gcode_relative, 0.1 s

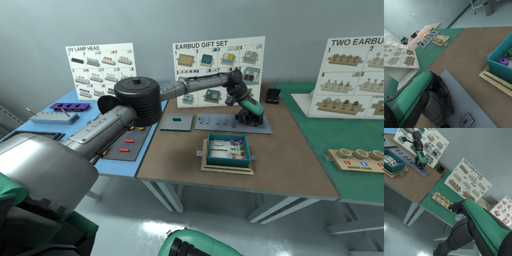R 302 -422 235, 0 0 -100, 98 21 0, 96, tips 15 -12 123, 21 106 124, 4 106 125, -13 107 122, -28 104 102. L 620 -27 2, 0 -1 -100, 0 100 -1, 0, tips 17 -34 106, 19 -56 108, 6 -43 71, -10 -40 64, -21 -40 58. Base. Camera 172 32 422, 62 30 -72, 36 -93 -8

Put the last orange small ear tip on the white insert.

T2 G91 G1 X0.0 Y0.0 Z0.0 A0.0 B0.0 C0.0 S0.0
